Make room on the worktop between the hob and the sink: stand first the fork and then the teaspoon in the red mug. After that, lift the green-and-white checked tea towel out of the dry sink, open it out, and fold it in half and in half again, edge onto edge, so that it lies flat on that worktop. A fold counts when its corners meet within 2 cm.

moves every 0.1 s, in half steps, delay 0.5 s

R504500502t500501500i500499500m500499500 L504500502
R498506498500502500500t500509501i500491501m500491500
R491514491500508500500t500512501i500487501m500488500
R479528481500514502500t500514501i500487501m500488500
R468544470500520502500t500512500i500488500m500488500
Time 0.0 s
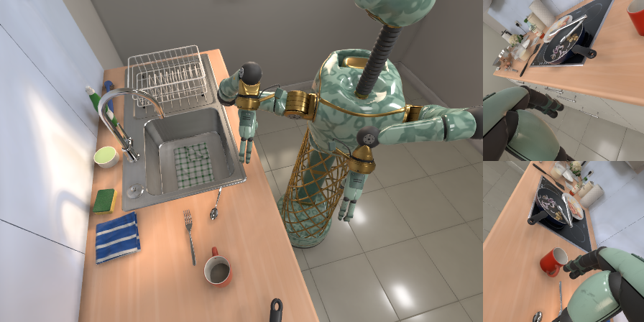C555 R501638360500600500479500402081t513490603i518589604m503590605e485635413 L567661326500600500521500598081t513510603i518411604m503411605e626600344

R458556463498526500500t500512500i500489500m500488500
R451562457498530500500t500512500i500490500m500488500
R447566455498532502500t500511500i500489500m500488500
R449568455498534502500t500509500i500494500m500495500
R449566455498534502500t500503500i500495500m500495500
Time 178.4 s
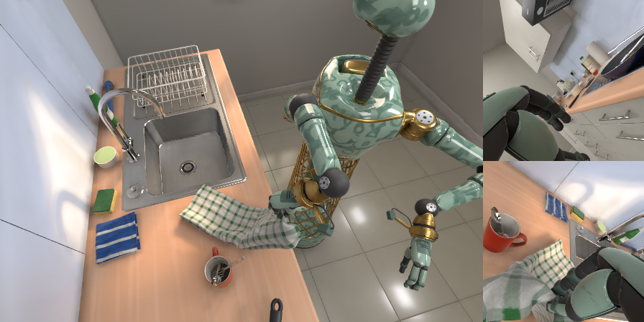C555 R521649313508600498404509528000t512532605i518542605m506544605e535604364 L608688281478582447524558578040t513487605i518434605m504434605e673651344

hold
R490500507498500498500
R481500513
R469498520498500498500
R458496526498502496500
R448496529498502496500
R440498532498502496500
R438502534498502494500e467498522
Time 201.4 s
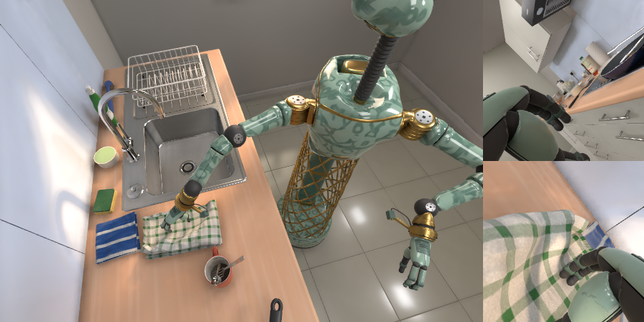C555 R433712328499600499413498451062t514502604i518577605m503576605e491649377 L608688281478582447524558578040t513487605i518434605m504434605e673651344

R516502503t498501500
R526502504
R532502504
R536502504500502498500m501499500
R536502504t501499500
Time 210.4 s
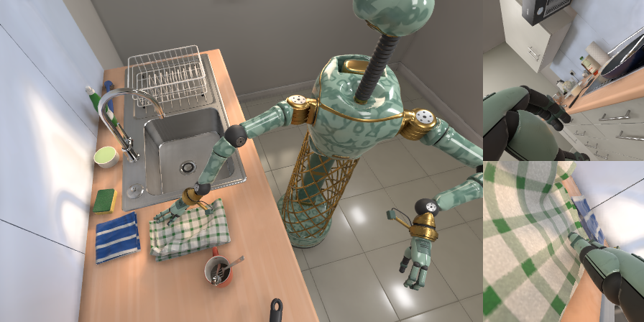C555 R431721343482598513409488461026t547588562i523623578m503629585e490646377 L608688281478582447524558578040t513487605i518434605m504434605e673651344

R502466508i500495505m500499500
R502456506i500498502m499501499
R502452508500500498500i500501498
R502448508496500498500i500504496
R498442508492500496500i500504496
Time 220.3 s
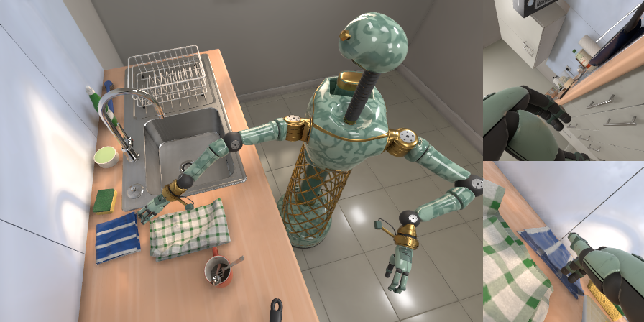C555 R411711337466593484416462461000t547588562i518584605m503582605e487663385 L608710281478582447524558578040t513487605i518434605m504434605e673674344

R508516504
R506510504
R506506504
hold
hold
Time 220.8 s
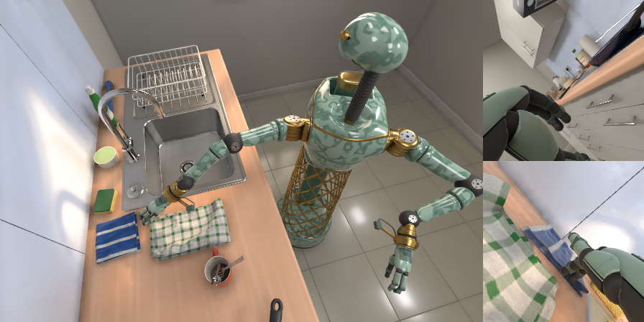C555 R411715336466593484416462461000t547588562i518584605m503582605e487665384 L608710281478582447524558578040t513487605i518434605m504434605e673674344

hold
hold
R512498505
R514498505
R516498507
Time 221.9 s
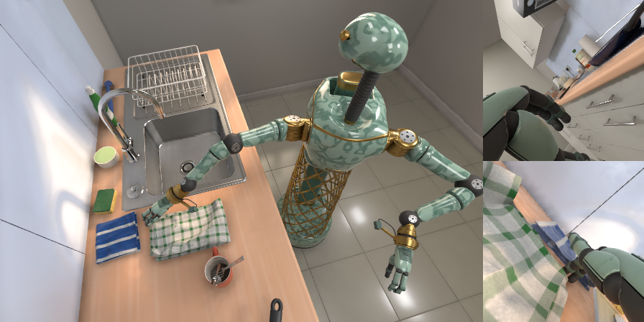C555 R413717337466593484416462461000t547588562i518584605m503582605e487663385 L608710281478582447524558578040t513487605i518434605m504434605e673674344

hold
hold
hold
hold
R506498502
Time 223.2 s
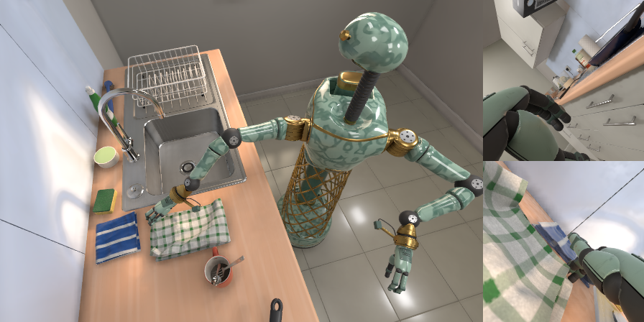C555 R415717337466593484416462461000t547588562i518584605m503582605e486661388 L608710281478582447524558578040t513487605i518434605m504434605e673674344

Rt497497505
Rt498498504
hold
Rt499499502
Rt498500501
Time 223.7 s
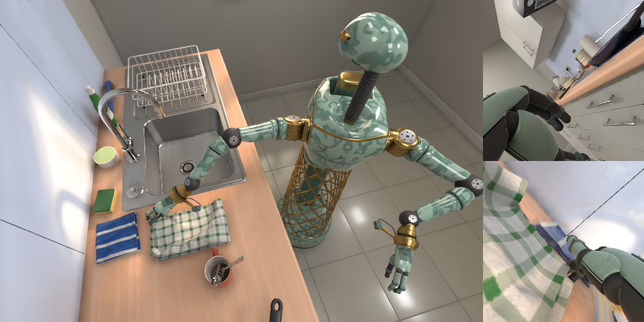C555 R415717337466593484416462461000t545585568i518584605m503582605e486661388 L608710281478582447524558578040t513487605i518434605m504434605e673674344

hold
hold
hold
Rt500499501
hold
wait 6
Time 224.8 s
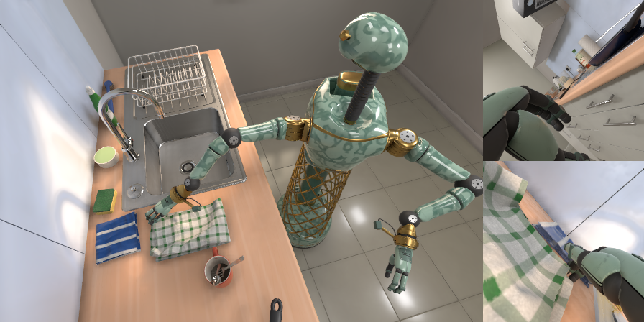C555 R415717337466593484416462461000t541582573i518584605m503582605e486661388 L608710281478582447524558578040t513487605i518434605m504434605e673674344

R506496504
R506492504500500498500
R502484504502502494500
R498474500504502492500
R502464498504500492500
R512460501505500486500
R522452503509502481500
R528444504511502477500
R524460503507500482500
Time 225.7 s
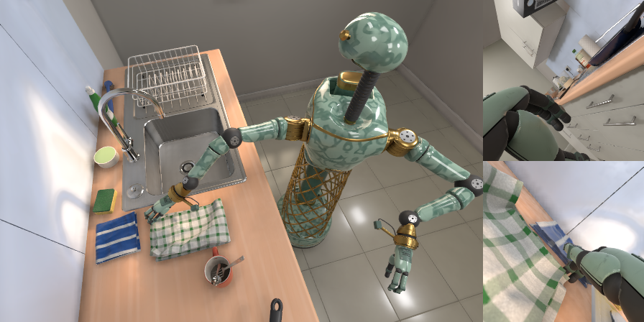C555 R415714337469594486414466461000t541582573i518584605m503582605e487659386 L608710281478582447524558578040t513487605i518434605m504434605e673674344

R514484503
hold
L502500502
Rt502502497i501514494m500522497
R506498504t505504491i504534478m500546481
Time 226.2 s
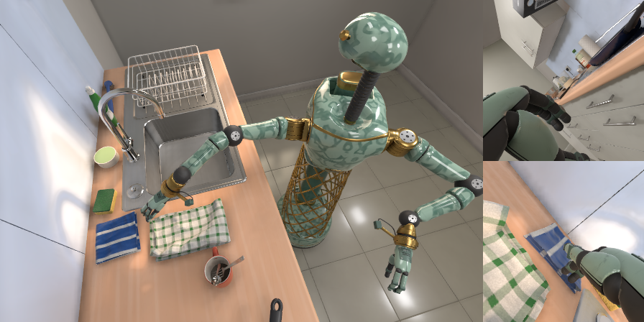C555 R419702337485599493410484460000t541582573i518584605m503582605e488656387 L608710281478582446524558578040t513487605i518434605m504434605e673674344

Rt505505491m500537484
Rm500522485
Ri501507493
Ri501504496m501504496
hold
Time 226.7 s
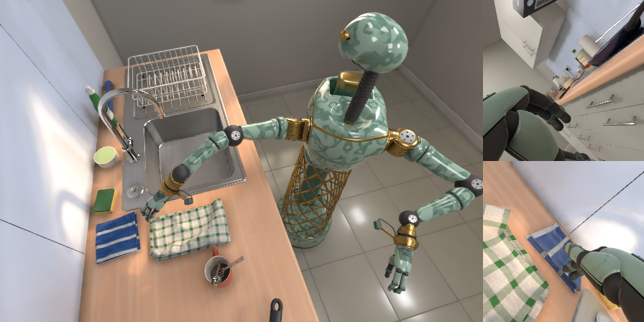C555 R419702337486599493410484460006t544584570i519600599m503606601e488656387 L608710281478582447524558578040t513487605i518434605m504434605e673674344

Rt500500499m500501499
hold
hold
Rt509494503i499496504m500498502
Rt520473517i498487513m500490510
Rt512449532i496480517m500480514
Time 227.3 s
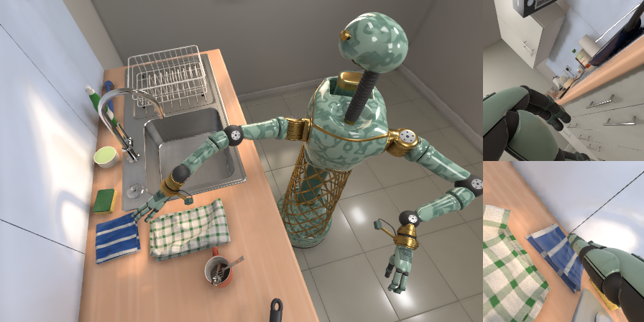C555 R419702337486599493410484460025t546587563i522620581m504628586e488656387 L608710281478582447524558578040t513487605i518434605m504434605e673674344

Rt484429538i496474517m500469516
Rt455430527i497481511m500473510
Rt458452511m500483505
Rt474474500i500495502m500492501
Rt490487497
R508498502t491502499i500495501m500494500
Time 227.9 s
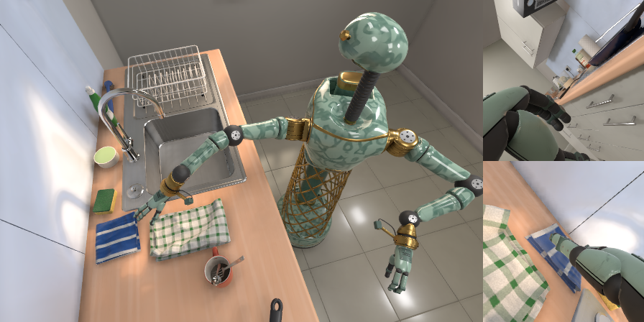C555 R419702337486599493410484460044t564553586i520605596m504613598e488656387 L608710281478582447524558578040t513487605i518434605m504434605e673674344

R520496505500500498500t494512500i500488501m500487500
R534492508i500486501m500487500
R551488511502500496500t499505500i500494500m500489500
R569484512502500494500t499503500i500496500m500495500
R583482515502500492500t500508500i500496500
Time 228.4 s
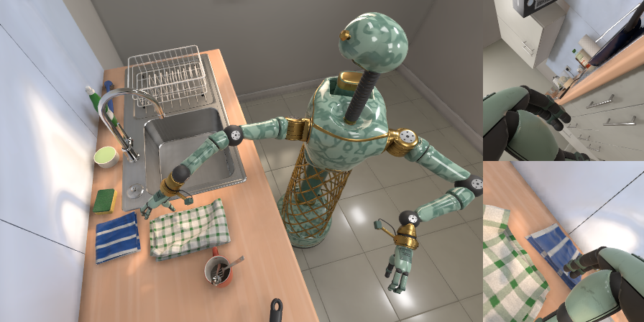C555 R419702337486599493410484460081t518492604i518588604m504590605e488656387 L608710281478582447524558578040t513487605i518434605m504434605e673674344

R593482516504500492500t500501500i500498500
R597486516504500492500t500499500e518458529
R597490516504500492500e533440510
R597496518504500492500e557416485
R595504520502502492500e570416468
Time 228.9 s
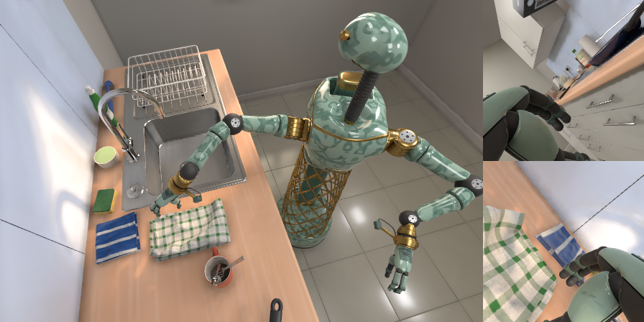C555 R431699338489599494409488459058t513504605i518575605m504574605e489646398 L608710281478582447524558578040t513487605i518434605m504434605e673674344

R585510521502502494500e564438468
R573512520502502494500e552460475
R553512515e535476482
R535510510e521488485
R518506507502500498500
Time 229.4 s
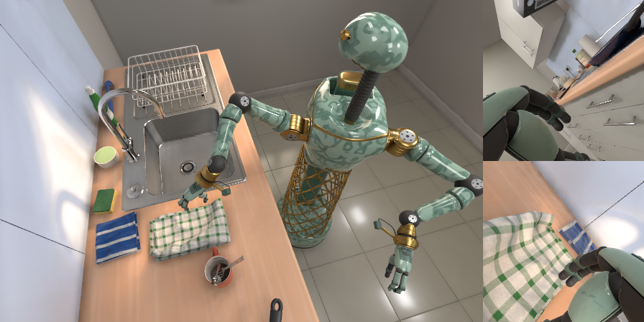C555 R457697343495600498409494459056t513505605i518574605m504574605e501627400 L608710281478582447524558578040t513487605i518434605m504434605e673674344

hold
R502500502
hold
hold
hold
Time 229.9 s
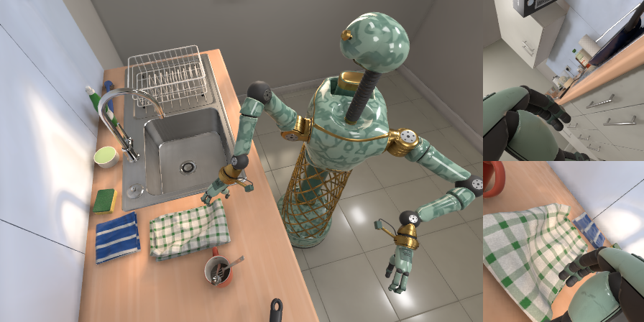C555 R472699347498600499408498461056t513505605i518574605m504574605e510620397 L608710281478582447524558578040t513487605i518434605m504434605e673674344

R500500500
R498500500
hold
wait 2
R500516502500504500500e501502476
R500532502500506500500e503506458
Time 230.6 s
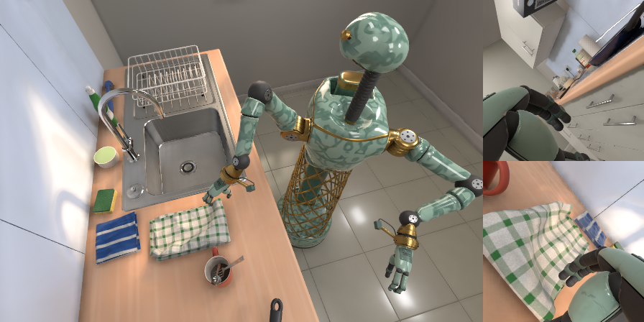C555 R472700347498600499408498461056t513505605i518574605m504574605e510621397 L608710281478582447524558578040t513487605i518434605m504434605e673674344

R502538502500506500500e496512462
R502536502500506500500
R500532502
R500524502
R502512504498500500500
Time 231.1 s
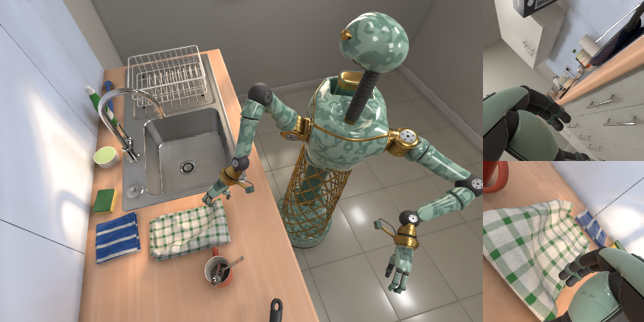C555 R472703347499600500407499463056t513505605i518574605m504574605e510621393 L608710281478582447524558578040t513487605i518434605m504434605e673674344

R502504504
R502500502
hold
Rt500504500i500496500m500496500
Rt500511500i500488500m500488500
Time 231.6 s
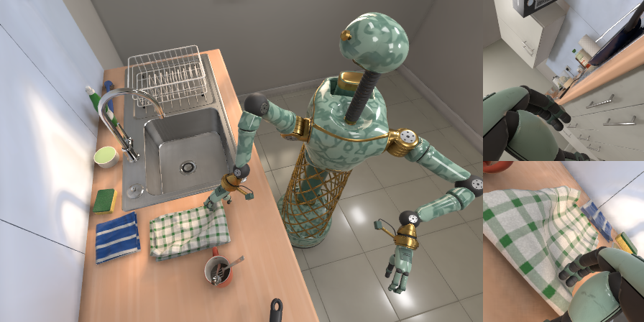C555 R472711346499600499406499465056t513505605i518574605m504574605e507625389 L608710281478582447524558578040t513487605i518434605m504434605e673674344

Rt500511500i500488500m500488500
Rt500511500i500488500m500488500
Rt500510500i500488500m500488500
Rt500510500i500495500m500495500
Rt500504500i500495500m500495500
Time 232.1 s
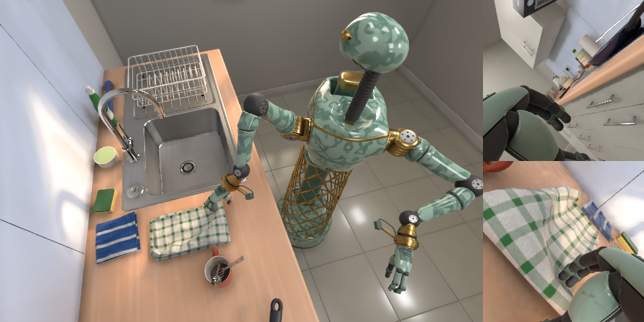C555 R472711346499600499406499465048t513509605i518569605m504570605e506625389 L608710281478582447524558578040t513487605i518434605m504434605e673674344

Rt500504500m500497500
Rt500503499i500496499m500498500
Rt500508498i500494498m500497499
Rt501511497i500491498m500496499
Ri500493498
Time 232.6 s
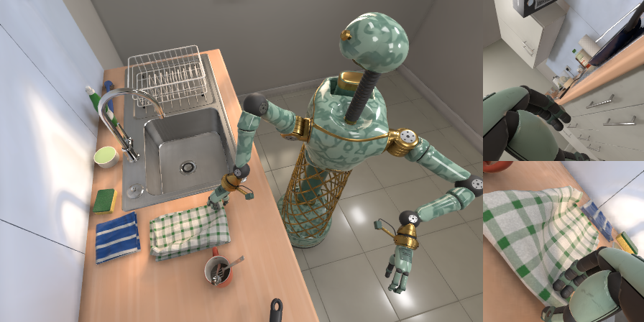C555 R472711346499600499406499465019t513524605i518555606m504555605e506625389 L608710281478582447524558578040t513487605i518434605m504434605e673674344

Rm500497499
Rt500503499i500498499
Rt500501500i500500501m500499500
Rt500499501i500501501m500500501
hold
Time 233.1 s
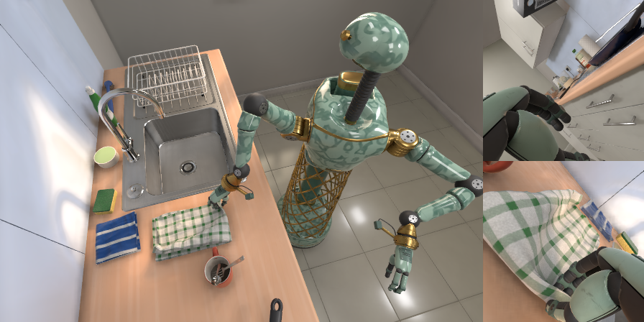C555 R472711346499600499406499465004t513531603i518547604m504550605e506625389 L608710281478582447524558578040t513487605i518434605m504434605e673674344

Rt500499500
Rm500499500
hold
Rt500499500
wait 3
R502490502t500499501i500501501m500501501
R504478504t500495501i500506501m500506501
R504472504t500491500i500511500m500510500e531480490
R502470504t500490500i500512500m500510500e539480480
R494472502t500493500i500508500e535486480
R484474501500498502500m500503500e523492485
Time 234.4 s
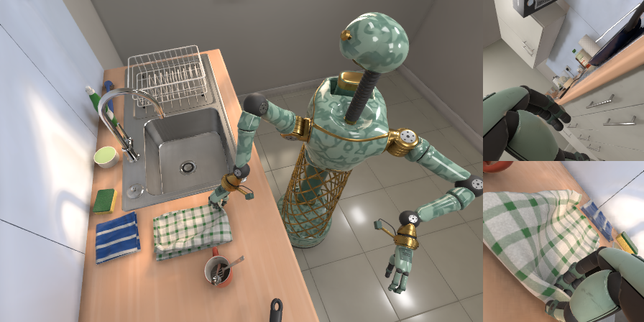C555 R472710346499600499406499465006t513529604i518547605m504549605e507624389 L608710281478582447524558578040t513487605i518434605m504434605e673674344

R464474500500496504500
R442472500498496504500
R420472497498496506500
R404474496498494508500
R398484494498494508500
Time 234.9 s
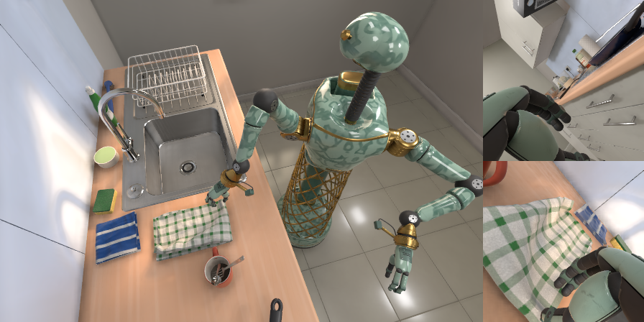C555 R471703346499600499406498465029t513519604i518560605m504560606e516619387 L608710281478582447524558578040t513487605i518434605m504434605e673674344

R398494492497494510500
R402502490497496510500
R412506491498496508500
R434506494498498508500
R458502499
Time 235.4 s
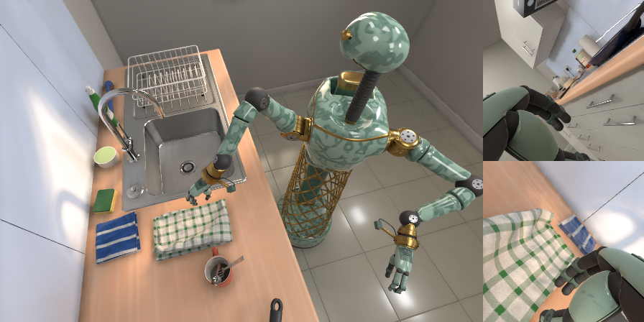C555 R451695345494600497408493461030t513518605i518561605m504560605e501627395 L608710281478582447524558578040t513487605i518434605m504434605e673674344

R482500501
hold
R504498504
hold
hold
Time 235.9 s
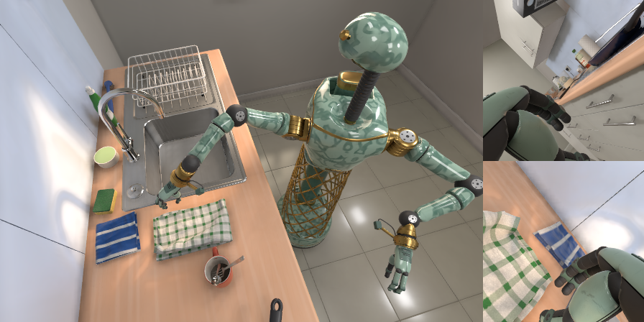C555 R427697342489599495410487458030t513518605i518561605m504560605e490643394 L608710281478582447524558578040t513487605i518434605m504434605e673674344

Rt513505500i500509500m500504501
Rt534522493i502528497m499522503
Rt542539481i503544488m500542498
Rt529551467i504546478m500552487
Rt501552462i503532480m500540482
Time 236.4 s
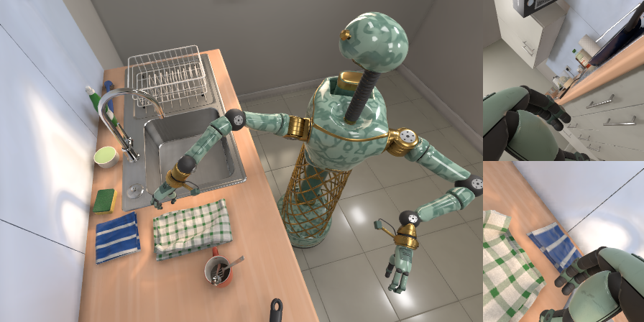C555 R425697342488599494410487458030t513518605i518561605m504560605e490644394 L608710281478582447524558578040t513487605i518434605m504434605e673674344

R504498502t489534474m500522486
Rt489515489i501506494m500509493
Rt493505498m500506494
R506500500i500501498m500506494
R513504491502496502500i500500499
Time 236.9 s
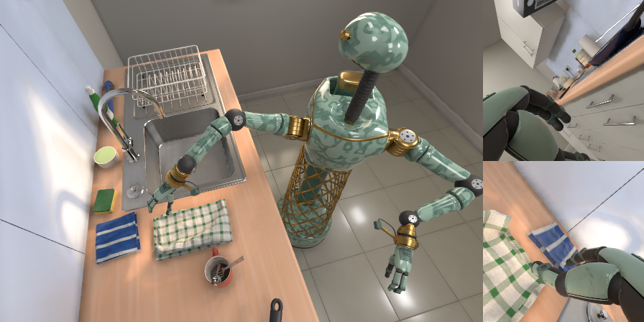C555 R425697342488599494410487458035t560562581i521610591m503610601e490644394 L608710281478582447524558578040t513487605i518434605m504434605e673674344

R520508475506494504500
R527514454512492507500
R536520438516488507500
R542526428518486507500
R542528430517488509500
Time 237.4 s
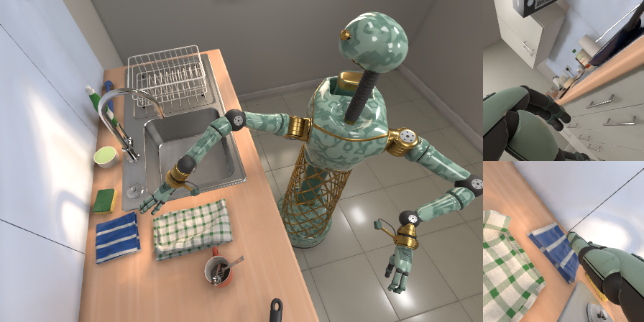C555 R426697341488599495410487458024t548587562i523620581m503628587e490644393 L608710281478582447524558578040t513487605i518434605m504434605e673674344

R533534446514490507500
R524538463508492504500
R515544481
R508548492
R506542498500500500500
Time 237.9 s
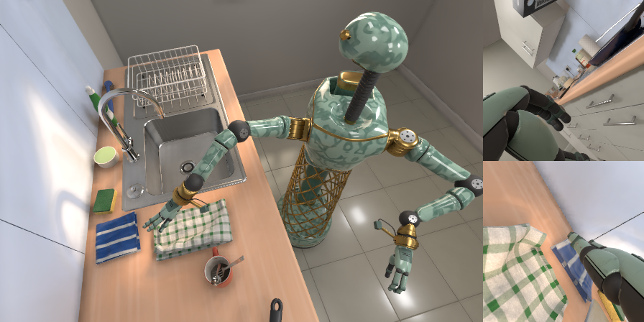C555 R433702326481598507416487447025t547587562i523620581m503629585e495647376 L608710281478582447524558578040t513487605i518434605m504434605e673674344

R506532498
R506524500
R506516502
hold
R506500504
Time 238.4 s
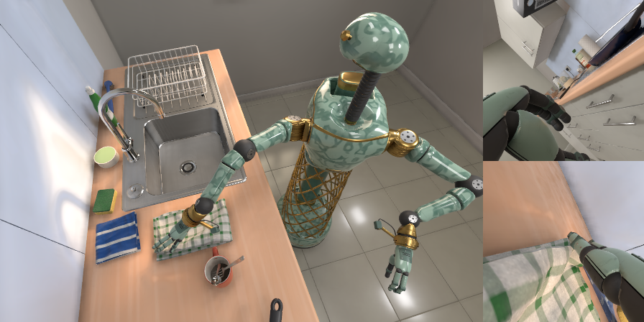C555 R437715318478597511419488443025t547587562i523620581m503629585e497657368 L608710281478582447524558578040t513487605i518434605m504434605e673674344

Ri500500501
Rm501499501
hold
hold
hold
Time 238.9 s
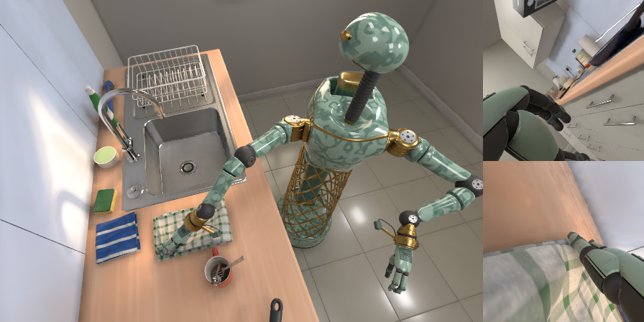C555 R438720317478597511419488443025t547587562i523620581m503629585e498660367 L608710281478582447524558578040t513487605i518434605m504434605e673674344

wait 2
R508498506
R508498508
hold
Ri499499500
hold
R506498504
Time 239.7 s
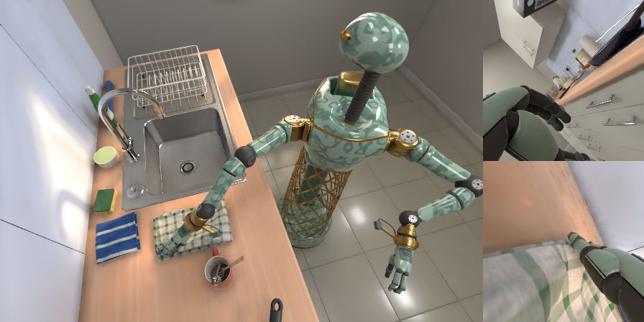C555 R438720317478597511419488443025t547587562i523621581m504629586e498659367 L608710281478582447524558578040t513487605i518434605m504434605e673674344

R506484504
R506468504
R506456506i501500500
R504446508
R499452524498504502500
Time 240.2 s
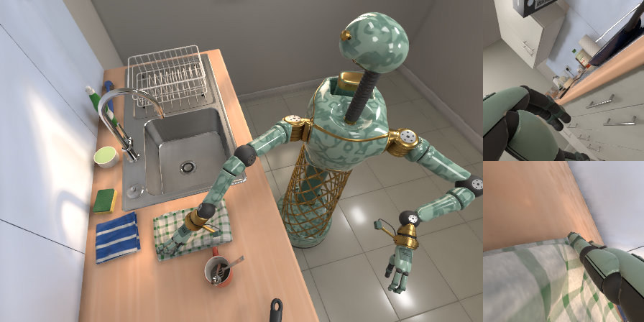C555 R438720317478597511419488443024t547587562i522620581m504629586e498659368 L608710281478582447524558578040t513487605i518434605m504434605e673674344

R495464542494510504500e503458520
R488482565490516503500e505454524
R483498583488520503500
R485512583490518503500
R488522567492516504500
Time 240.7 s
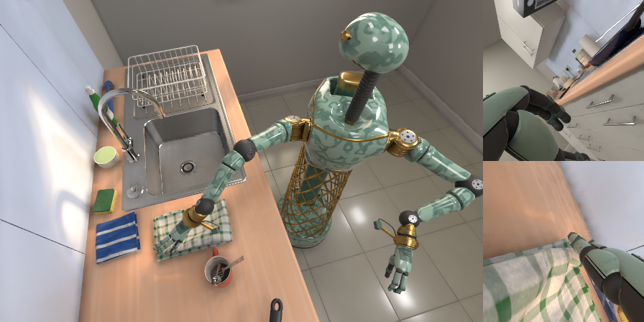C555 R438709318478597511418488443024t547587562i523620581m504628586e497651371 L608710281478582447524558578040t513487605i518434605m504434605e673674344

R493534542494512502500
R501546520
R504546508
R504538506
R506526504
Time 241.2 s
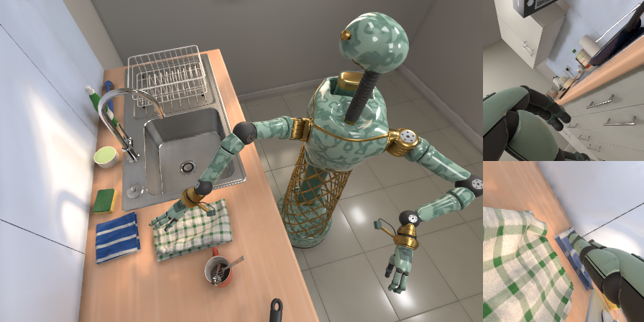C555 R433708336476597505411481458024t547587562i523620581m504628586e499641377 L608710281478582446524558578040t513487605i518434605m504434605e673674344

R506516506
R506508504
hold
hold
hold
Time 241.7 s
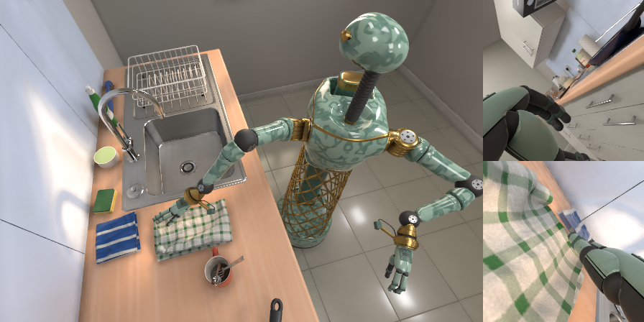C555 R432719340476597505410480461024t547587562i523620581m504628586e498646373 L608710281478582447524558578040t513487605i518434605m504434605e673674344

R504500504
hold
hold
R506486504
R504470504
R504458504
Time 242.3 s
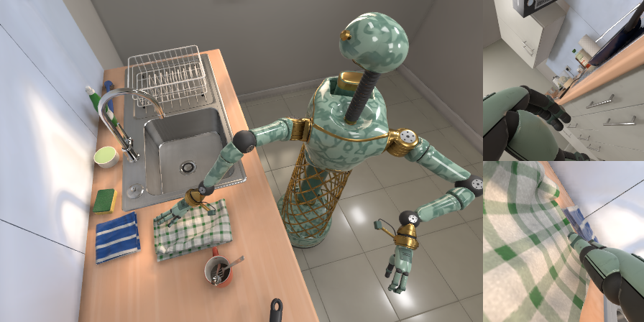C555 R432721340476597504410480461024t547587562i523620581m504628586e497647373 L608710281478582447524558578040t513487605i518434605m504434605e673674344

R504454506
R499450514498500498500
R493448522498500492500
R486442527497500488500
R484438531497498486500
R488448525497496488500
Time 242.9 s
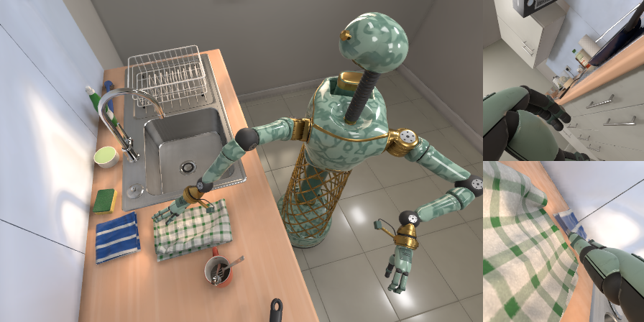C555 R432712340476597504410480461024t547587562i523620581m504628586e500642373 L608710281478582447524558578040t513487605i518434605m504434605e673674344

R493464518498498492500
R500480508
hold
R504498502
hold
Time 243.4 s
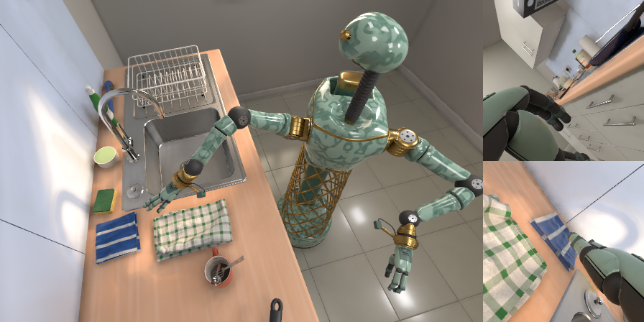C555 R428697346487599500409488461024t547587562i523620581m504628586e493639394 L608710281478582446524558578040t513487605i518434605m504434605e673674344

hold
R502492504e498496494 L502492502e496494496
R504478502e498484494 L502478502e496480496
R504464502e498470494 L502466502e496466496
R504452502e500462496 L502454502e496458498
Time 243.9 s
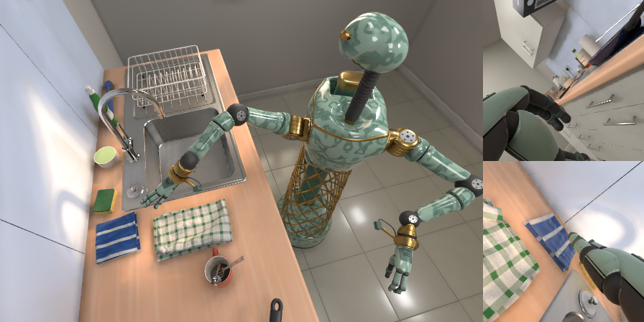C555 R428695347489599501408490461024t547587562i523620581m504628586e492640395 L608710281478582447524558578040t513487605i518434605m504434605e673674344

R504446502e500460496 L504448502e498454498
R504452502e500462496 L504454502e498458498
R504458502e498462494 L502458502e496460496
R504458504e498460494 L502458500e496458496
R504458504e500460494 L502460500e496458496
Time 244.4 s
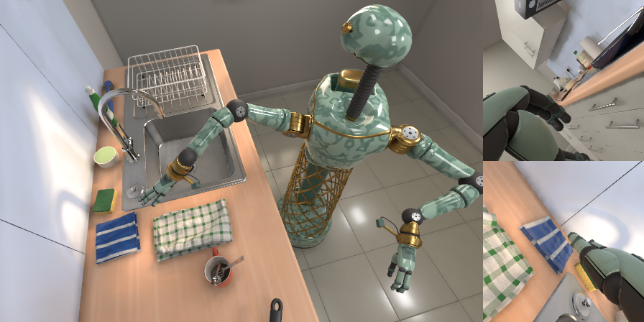C555 R427688347488599501408490461024t547587562i523620581m504628586e492633395 L608703281478582447524558578040t513487605i518434605m504434605e673667344

R504460502e500464494 L502460502e496460496
R506462502e498466494 L502462502e496462496
R506462502e498466496 L504464502e496464498
R504462502e498466494 L504464502e496464498
R504470504e498466492 L502472502e494466496
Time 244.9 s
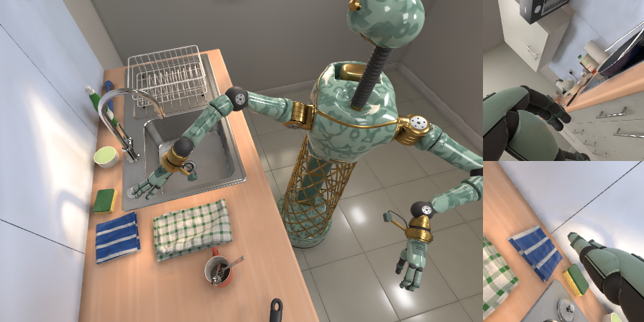C555 R427675347488599501408490461024t547587562i523620581m504628586e492621395 L608690281478582447524558578040t513487605i518434605m504434605e673655344

R504486504e498480492 L502486502
R504496502e498498494
Re498504494
hold
hold
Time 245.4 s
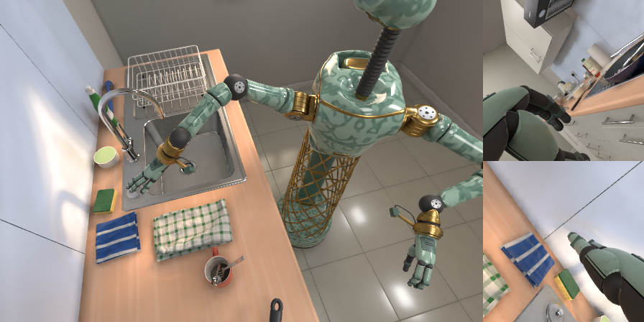C555 R427665347488599501408490461024t547587562i523620581m504628586e492611395 L608681281478582446524558578040t513487605i518434605m504434605e673644344

hold
Re494512502
Re487522513
Re483528517
Re483530517
Re483534515
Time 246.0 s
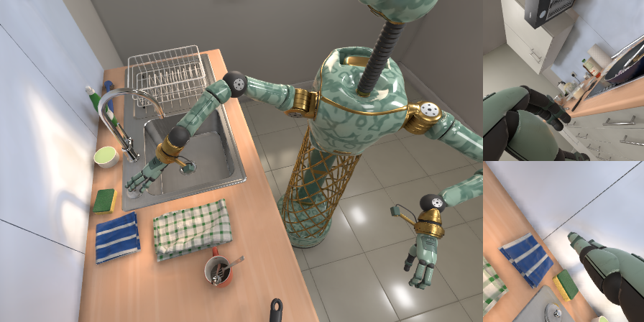C555 R427665347488599501408490461024t547587562i523620581m504628586e492610395 L608680281478582447524558578040t513487605i518434605m504434605e673644344

Re485534511
Re488534507
Re490532503
Re492530502
Re494528502
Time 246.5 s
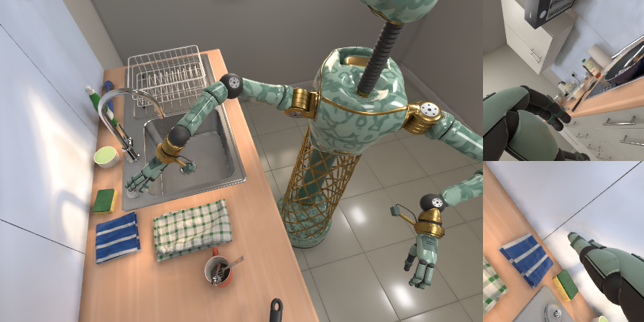C555 R427665347488599501408490461024t547587562i523620581m504628586e488617401 L608680281478582447524558578040t513487605i518434605m504434605e673644344

Re494524498
Re498518498
Re498518496
hold
Re497510490
